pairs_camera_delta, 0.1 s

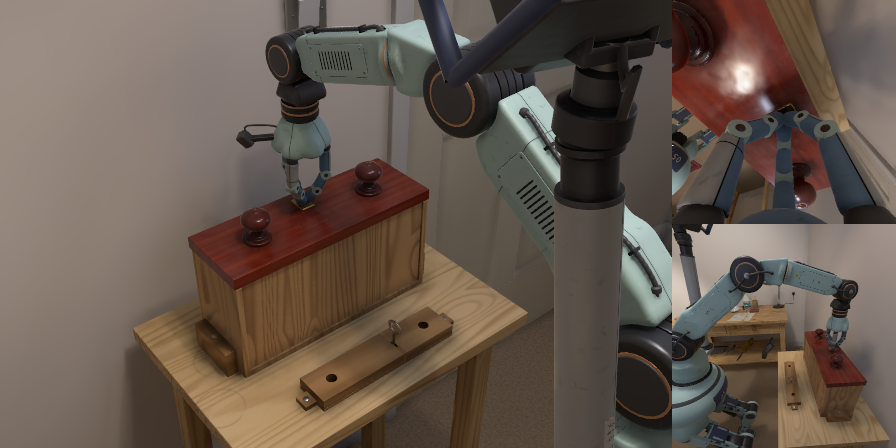R -55 -50 1328, 1 81 58, 36 -54 76, 0, tips 0 -8 147, 7 3 147, -6 3 147. Base. Camera 1673, -1 -82 -58

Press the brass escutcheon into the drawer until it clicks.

position x=+0 y=+13 z=+9 rotation rx=-0.4 ry=+0.1 rz=-0.2 grip=+36 thumb thumb_x=+0 thumb_y=+29 thumb_z=-22 index index_x=-35 index_y=-20 index_z=-34 middle middle_x=+35 middle_y=-20 middle_z=-35 | base forward=+0 left=+0 turn_left=+0.0
